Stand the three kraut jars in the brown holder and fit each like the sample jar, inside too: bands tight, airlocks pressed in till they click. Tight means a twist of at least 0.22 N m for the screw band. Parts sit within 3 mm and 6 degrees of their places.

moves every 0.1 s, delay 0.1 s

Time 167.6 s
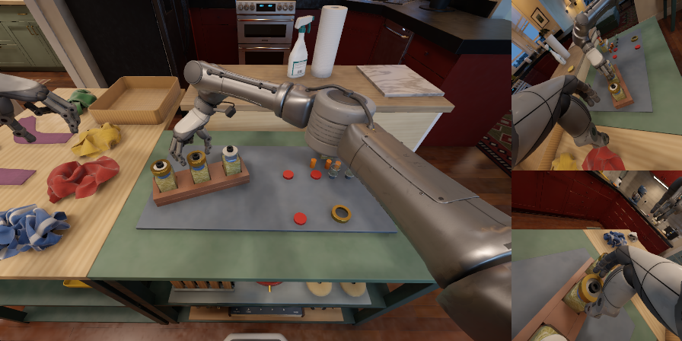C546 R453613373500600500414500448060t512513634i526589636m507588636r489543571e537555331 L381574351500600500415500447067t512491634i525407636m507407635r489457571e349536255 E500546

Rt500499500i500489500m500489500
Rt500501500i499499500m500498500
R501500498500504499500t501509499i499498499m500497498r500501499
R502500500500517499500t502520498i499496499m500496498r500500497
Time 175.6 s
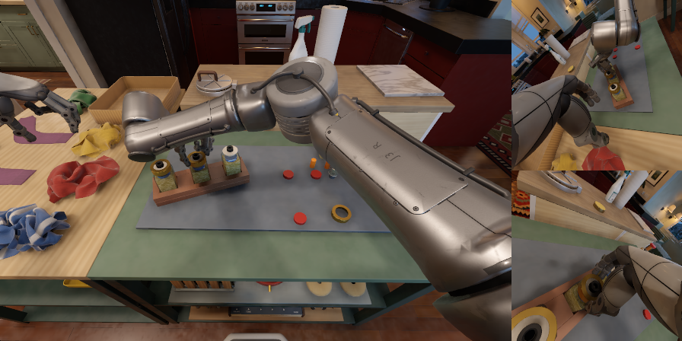C546 R454613374500600500565500576058t512512634i527586636m507586636r489546560e520542325 L381574351500600500415500447067t512491634i525407636m507407635r489457571e349536255 E500546

Ri499507500
Rt500499500r500499506
R501499499500491500500r500499506e505495501
R501499499500477500500r500499505
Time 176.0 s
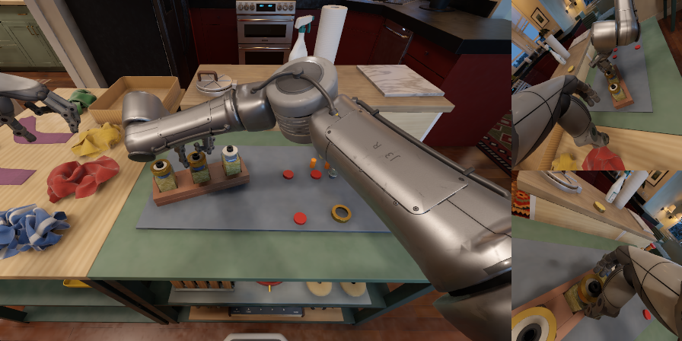C546 R454613374500600499561501579068t512508634i526593636m507592636r489544567e521541326 L381574351500600500415500447067t512491634i525407636m507407635r489457571e349536255 E500546

R502498500500464500500r500499504
R501498499500454501500
R501499499500449501500e546492512
R501499499500447501500
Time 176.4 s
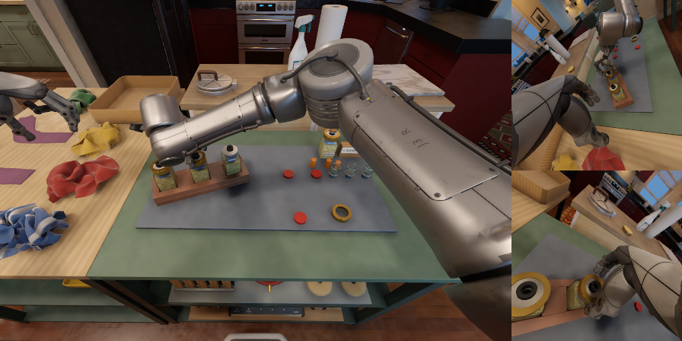C546 R453613374501600500505500600068t512509634i526593636m507593636r489543571e537536331 L381574351500600500415500447067t512491634i525407636m507407635r489457571e349536255 E500546

R501499498500446501500e543500508
R501500498499446501500
R501498499499450501500e527496502
R501499499499455502500e513491500
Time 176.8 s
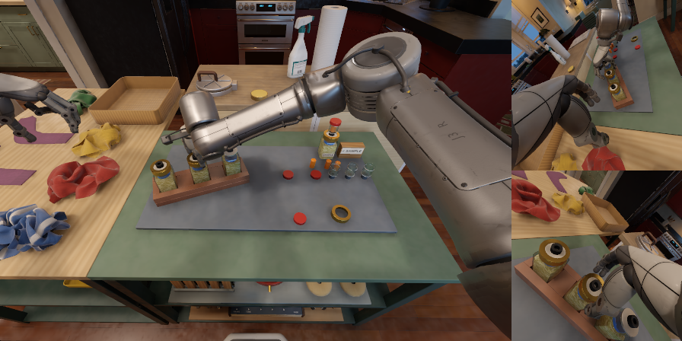C546 R453614374502600500435502576068t512509634i526593636m507593636r489543571e552535333 L381574351500600500415500447067t512491634i525407636m507407635r489457571e348536255 E500546

R501498499499458502500e500482497
R501497500500462502500
R500496500501466501500e499518503
R499498499500467501500e503547506
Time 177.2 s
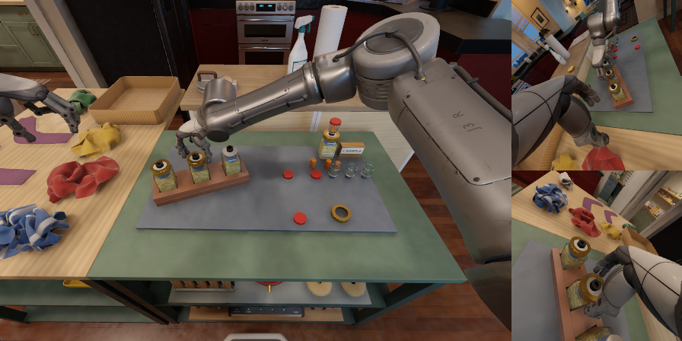C546 R453613374501600501406501535068t512509634i526593636m507593636r489543571e552530332 L381574351500600500415500447067t512491634i525407636m507407635r489457571e349536255 E500546

R501500499499462500500e496565504 L502499499
R503499499499456500500
R502500498499456500500
R500499497499460500500m500499500
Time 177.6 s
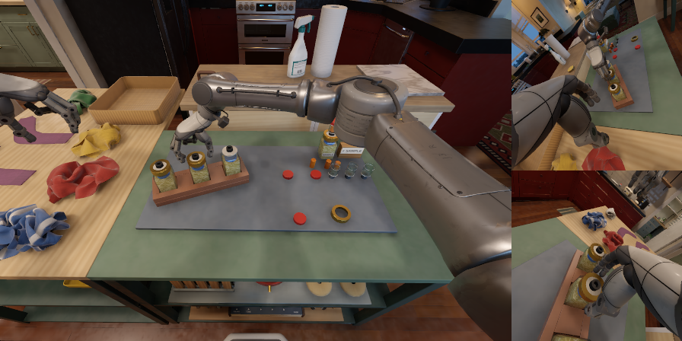C546 R453613374500600501404500471068t512509634i526593636m507593636r489543571e546553333 L381574351500600500415500447067t512491634i525407636m507407635r489457571e348536254 E500546

R500500496499473500500t501503500i500497500m500496500
R501500496499488499500t501507500i500494500m500493500
R503500498500497499500t502510500i500491500m500490500
R503499499t502511500i500489500m500489500
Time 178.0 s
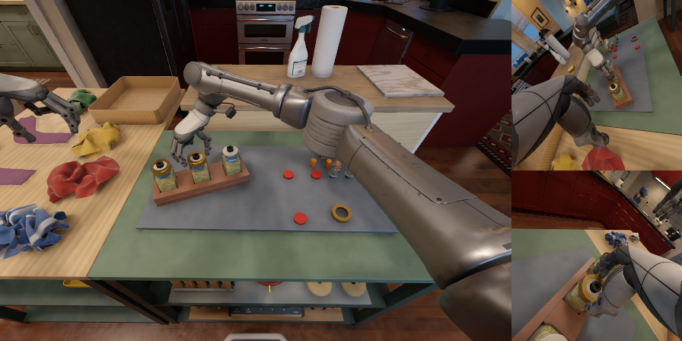C546 R453614374500600500414500448056t513514634i526587636m507586636r489543571e537555331 L381574351500600500415500447067t512491634i525407636m507407635r489457571e349536255 E500546

Rt500498500i500489500m500493500
Rt500504499i500498499m500496498
R501499499500508499500t501517498i499496499m500493498r500500497
R502499500500521499500t503530495i499492498m500490497e523497505
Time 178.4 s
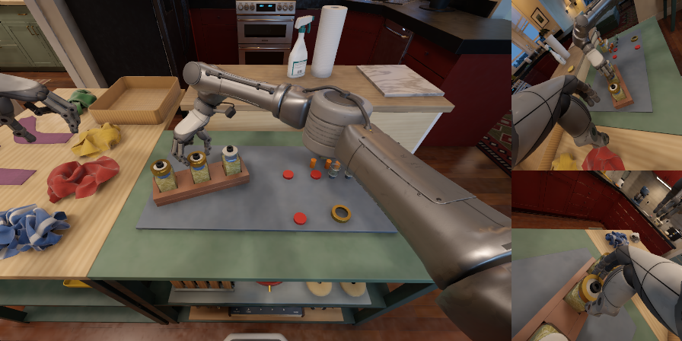C546 R453614374501600500412500452053t513514634i526583635m507583635r489543571e539555331 L381574351500600500415500447067t512491634i525407636m507407635r489457571e349536255 E500546

R502498500500534500500t502530494i499489498m499488496r500500497
R502499499501543501500t503530494i498486498m499485496r500500497e540480506 Le500504503
R501499498501545501500t502528494m499484496r500500497e529463503
R501499498501541501500t502528494r500501497
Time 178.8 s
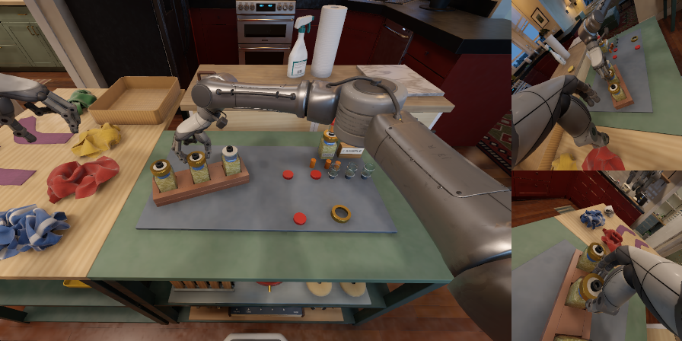C546 R453614374501600500400501506051t513517634i526583635m507584635r489543566e553546334 L381574351500600500415500447067t512491634i525407636m507407635r489457571e348536255 E500546

R501499499500539501500t502528494r500501497e506474499
R502499499500539501500t502529494r500501497e506503501
R502499499501541501500t502529494r500501497
R502499499501545501500t502529494
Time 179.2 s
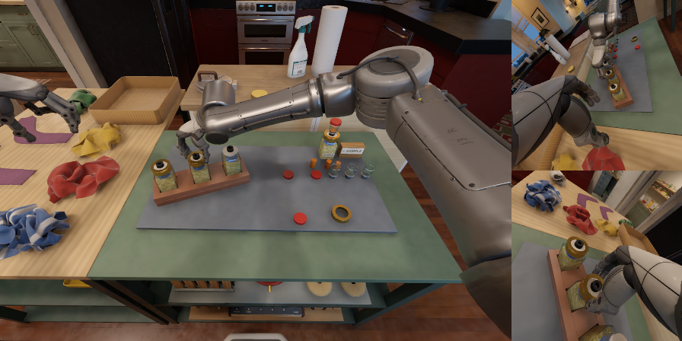C546 R453614374501600499419501559050t513517634i526583636m506584635r489545562e557542334 L381574351500600500415500447067t512491634i525407636m507407635r489457571e349536255 E500546

R501499500501548500500t502529494r500501498
R501500499501549500500t502529494r500501499
R501500499501549499500t502529494r500501499e461504496
R501499499500544499500t502529494e457495494
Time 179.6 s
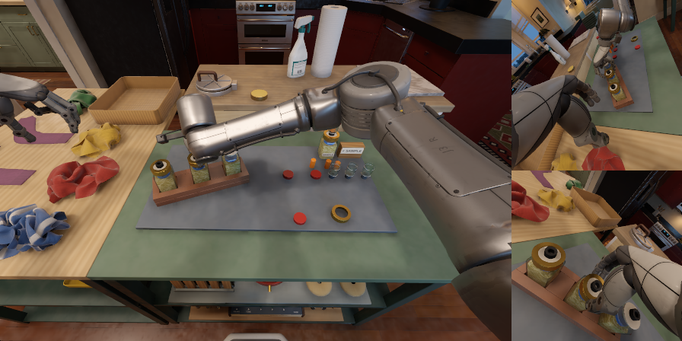C546 R453614374499600499476500597050t513517634i525583636m506584635r489546561e547545333 L381574351500600500415500447067t512491634i525407636m507407635r489457571e349536255 E500546

R501499499500537499500t502529494
R501499500501529499500t502529494
R501499499501523499500t502529494
R500499499500520499500t502529494
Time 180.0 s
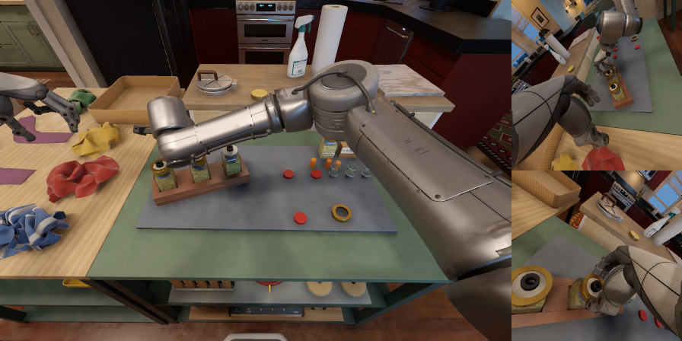C546 R453614374499600500520500598050t513516634i526582636m507584636r489546560e536545331 L381574351500600500415500447067t512491634i525407636m507407635r489457571e349536255 E500546

R499499500500519499500t502529494e475502493
R500499500500514499500t502529494i498488498
Rt502530494
Rt502529494
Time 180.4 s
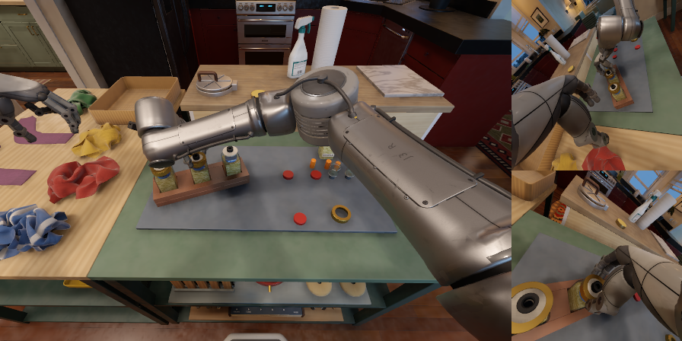C546 R453614374500600500537500593050t513516634i528581636m507584636r489546560e530546329 L381575351500600500415500447067t512491634i525407636m507407635r489457571e349536255 E500546

Rt502529494
Rt502527494i497490498m500486496
R501498499t501512498i498496499m500494498
Rt500499500i500501500m499500500
Rm500501500
R501498499i500501500m500501500
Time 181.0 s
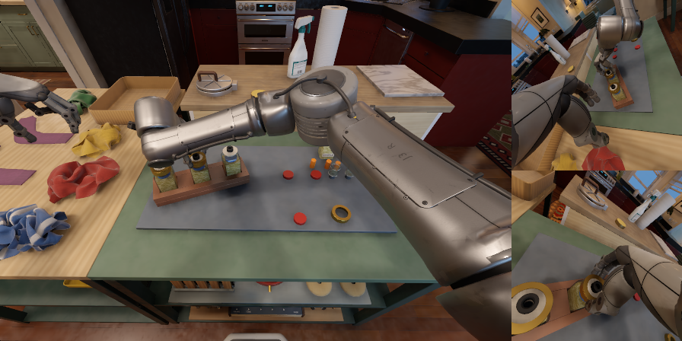C546 R453614374500600500537500593053t513514634i528582636m507584635r489546560e530546329 L381574351500600500415500447067t512491634i525407636m507407635r489457571e349536255 E500546

Rt500501500i500501500m500501500
Rt500499500i500502500m500502500
Rt499496500i500506500m500505500r500499502
Rt499493500i499510500m500508500r500499505
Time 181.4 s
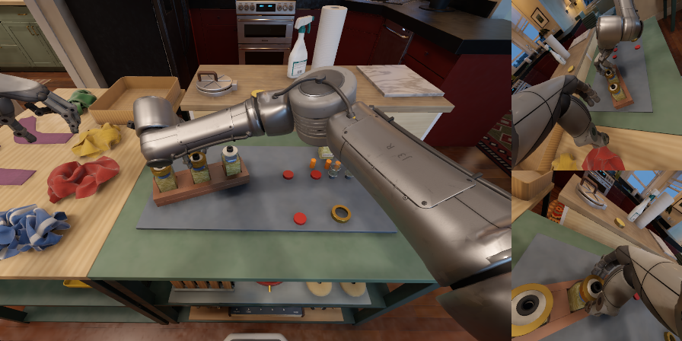C546 R453614374500600500538500592058t512512634i528585636m507587636r489546561e529546329 L381574351500600500415500447067t512491634i525407636m507407635r489457571e349536255 E500546

R501499499t499495500m500506500r500499506
Rt500499500i498504500r500499506
Rr500499505
Rr500499504
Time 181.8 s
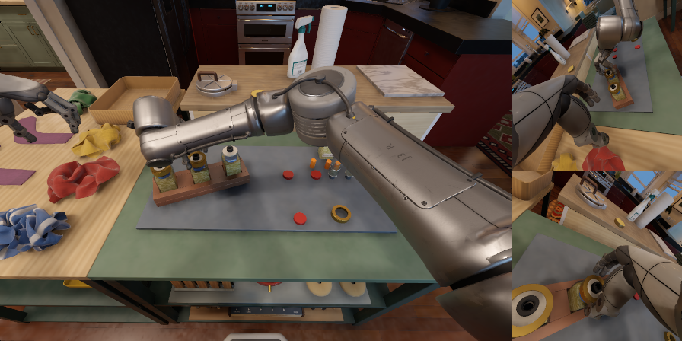C546 R452614375500600500538500592069t512508634i526593636m507593636r489544568e529546329 L381574351500600500415500447067t512491634i525407636m507407635r489457571e349536255 E500546

R501493499
R502484499t500499500i500502500m500502500r500499502
R506471497500499500500t500498500i500503500
R511459495500497500500m500502500
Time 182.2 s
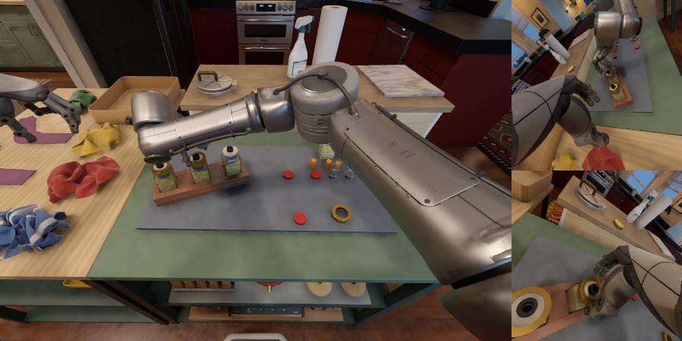C546 R453610374500600500538500592070t512508634i526594636m507594636r489543571e530545329 L381574351500600500415500447067t512491634i525407636m507407635r489457571e349536255 E500546

R525461492500493500500e532474506
R541473488500488500500e552476508
R554486485499485500500
R558494483499484500500
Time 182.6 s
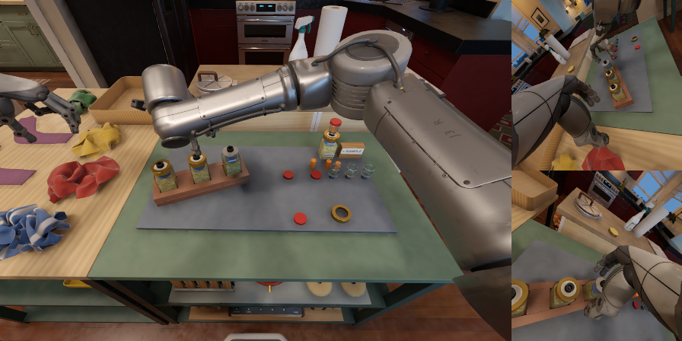C546 R468596370500600501523499597072t511507634i526595636m507595636r489543571e551533332 L381574351500600500415500447067t512491634i525407636m507407635r489457571e349536255 E500546

R558501483499483500500
R557505483499483499500e567500494
R555511483499484499500e565504490
R554516483499484500500e563510486
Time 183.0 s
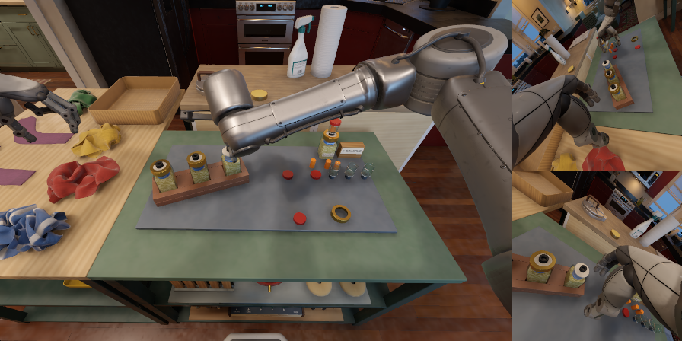C546 R491598363500600501499499600072t511507634i526595636m507595636r489543571e580533330 L381574351500600500415500447067t512491634i525407636m507407635r489457571e348536255 E500546

R554522484499485500500e562515482
R553524484499485500500e561513477
R553524484499485500500
R552523484499485500500
